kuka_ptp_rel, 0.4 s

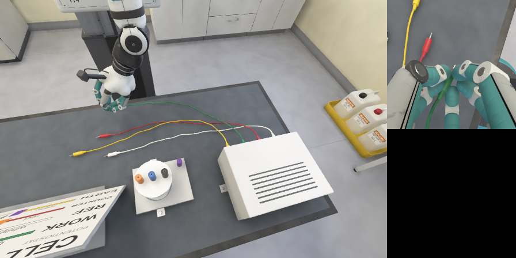R joints -18 37 131 -64 36 -69, 426 -20 957, 7 -53 -84, -83 44 -35, 15, tips 0 -15 147, 14 -4 146, 8 12 146, -9 14 147, -16 -6 147. Torso joints 835. Base. Camera 853 133 1444, -48 18 -86, 25 97 6

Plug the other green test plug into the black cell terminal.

PTP_REL {A1 4.14, A2 -6.36, A3 -4.62, A4 15.44, A5 -6.68, A6 -5.23}
GRIP(0.0)
SET_ring({ring_x 0.6, ring_y -2.6, ring_z -1.4})
SET_little({little_x 0.4, little_y 1.1, little_z -0.3})
